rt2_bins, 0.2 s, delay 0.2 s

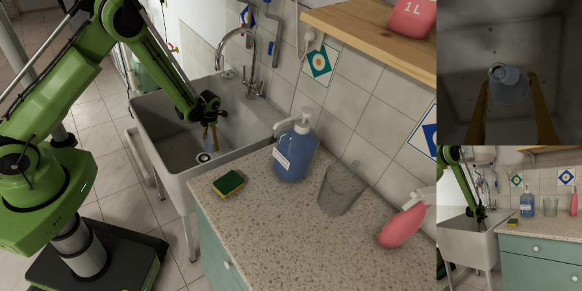R 479 557 148, 0 -1 -100, 77 -64 0, 86. Camera 774 -367 1112, -19 68 -71, 96 27 0

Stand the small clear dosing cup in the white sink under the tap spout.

0 131 146 106 127 128 132 51
